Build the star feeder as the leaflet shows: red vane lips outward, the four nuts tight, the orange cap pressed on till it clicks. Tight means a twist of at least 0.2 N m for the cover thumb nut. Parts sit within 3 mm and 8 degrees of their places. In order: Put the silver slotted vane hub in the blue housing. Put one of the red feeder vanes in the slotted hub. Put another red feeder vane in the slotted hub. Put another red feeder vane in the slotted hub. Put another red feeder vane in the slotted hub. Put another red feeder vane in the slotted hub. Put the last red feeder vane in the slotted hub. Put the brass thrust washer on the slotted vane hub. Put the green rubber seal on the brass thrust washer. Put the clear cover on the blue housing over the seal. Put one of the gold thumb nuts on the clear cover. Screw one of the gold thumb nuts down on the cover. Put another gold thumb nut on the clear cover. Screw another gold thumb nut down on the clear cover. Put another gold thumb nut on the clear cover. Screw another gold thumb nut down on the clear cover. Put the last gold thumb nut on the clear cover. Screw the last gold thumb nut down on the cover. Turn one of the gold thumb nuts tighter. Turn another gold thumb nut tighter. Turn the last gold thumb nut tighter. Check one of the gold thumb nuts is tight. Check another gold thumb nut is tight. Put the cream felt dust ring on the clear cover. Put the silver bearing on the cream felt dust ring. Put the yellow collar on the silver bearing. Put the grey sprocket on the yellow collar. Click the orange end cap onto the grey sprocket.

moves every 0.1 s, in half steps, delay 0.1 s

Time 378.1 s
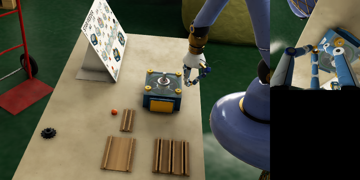C538 R565720548499600500400499508017t500485645i515508645m485509646e588590507

R399454518
R405476518
R427498514
R452512509
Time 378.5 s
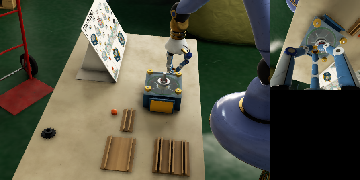C538 R543709552501600500400501508017t500485645i515508645m485509646e581593504

R478512504
hold
Ri488495494m513492493
hold
